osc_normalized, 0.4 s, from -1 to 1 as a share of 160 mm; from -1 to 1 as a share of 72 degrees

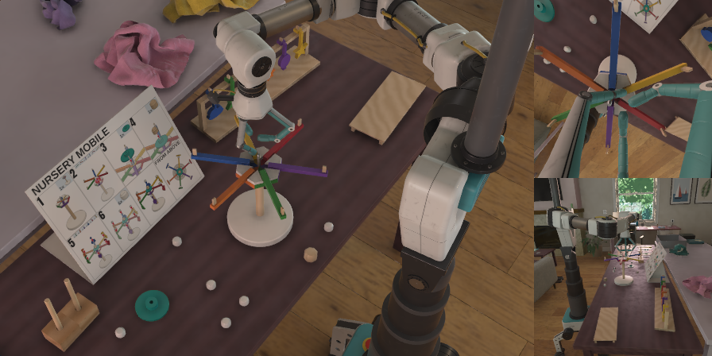R 460 -75 236, 0 1 -100, -6 -100 -1, 10, tips 0 2 198, 14 8 146, -13 8 146. Base. Camera -130 862 1574, 31 -52 -79, -86 -50 -1

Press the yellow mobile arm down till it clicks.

[0.002, 0.001, -0.033, 0.000, 0.000, 0.000, 0.90, 0.000, 0.009, -0.001, 0.000, 0.000, 0.000, 0.000, 0.000, 0.000, 0.000, 0.000, 0.000]
